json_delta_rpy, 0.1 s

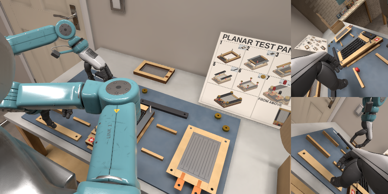R 346 176 77, 0 0 -100, 100 0 0, 39, tips 15 20 125, 21 74 125, 4 73 125. L 552 156 112, 0 0 -100, -17 99 0, 33, tips 15 -23 124, 21 -71 125, 4 -71 125. Base. Camera 64 -313 614, 66 35 -67, 47 -88 0

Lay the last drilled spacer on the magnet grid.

{"right": {"position": {"x": -0.2, "y": 0.0, "z": -3.0}}, "left": {"grip": 0.34}}
